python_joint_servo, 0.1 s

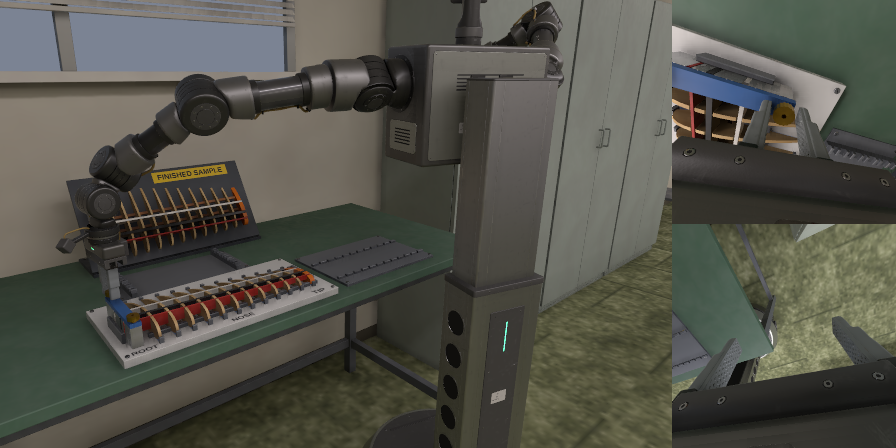R joints -48 140 30 110 -52 19 142, 493 -386 1127, 0 0 -100, 13 -99 0, 110. L joints 48 87 -112 46 -35 37 -1, 148 859 910, -1 0 -100, 93 36 -1, 31. Torso joints 869. Base. Camera -988 816 1383, 87 -39 -29, -41 -91 0
right.servo_j([-0.844, 2.441, 0.527, 1.917, -0.915, 0.337, 2.481])
right.gripper.move(0.110)
left.servo_j([0.846, 1.525, -1.955, 0.794, -0.603, 0.649, -0.010])
left.gripper.move(0.031)
torso.move(0.869)
base.move(0.000, 0.000, 0.000)

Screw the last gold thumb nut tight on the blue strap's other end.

left.servo_j([0.791, 1.527, -1.891, 0.792, -0.614, 0.650, 0.476])
